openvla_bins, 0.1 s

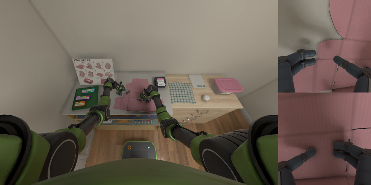R 50 94 995, 2 53 85, 100 2 -3, 40, tips 0 -29 129, 12 28 131, -12 28 131. L -163 18 1018, 18 50 85, 98 -7 -17, 40, tips 0 29 130, 12 -28 130, -12 -28 130. Base. Head 0 57. Camera 1753, 0 -54 -84

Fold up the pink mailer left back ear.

128 128 128 128 128 128 86 128 128 128 128 128 128 128 128 128 128 133 134 128 131 126 80 128 128 128 128 128 128 128 128 128 128 128 128 128 128
